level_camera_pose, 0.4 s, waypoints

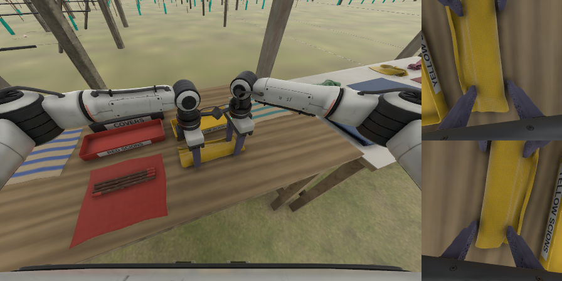R 90 448 365, 0 100 0, -33 0 94, 65. L -62 448 313, 0 100 0, 34 0 -94, 68. Base. Head 0 49. Camera 470, 0 75 66, 100 0 0
R522612341500600500467500594065 L484612328500600500534500406068 B500500500 E500500

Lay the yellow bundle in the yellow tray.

R522614341500600500467500594057 L485614328500600501534501406057
